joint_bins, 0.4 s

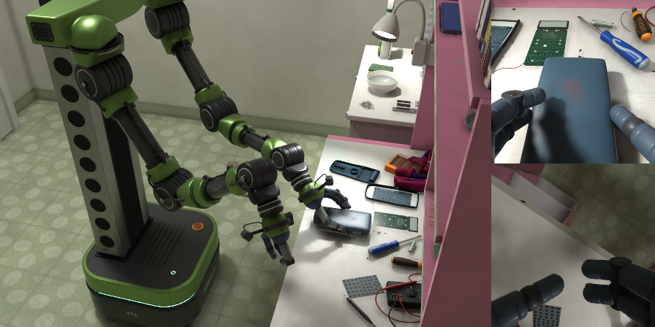R joints 21 33 96 -17 -86 -154, 646 -468 98, 13 0 -99, -63 77 -9, 15, tips 0 -16 130, 12 16 131, -12 15 130. L joints -36 42 56 9 -41 101, 767 -198 41, 79 8 -61, 2 -99 -10, 68, tips 0 44 145, 12 -34 146, -12 -46 146. Torso joints 385. Camera 843 -1366 1064, -24 77 -59, 96 28 -3

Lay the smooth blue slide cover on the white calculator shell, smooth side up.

128 128 128 128 128 128 30 128 128 128 128 128 128 128 128 128 127 129 119 126 136 130 106 128 128 128 128 128 128 128 128 128 128
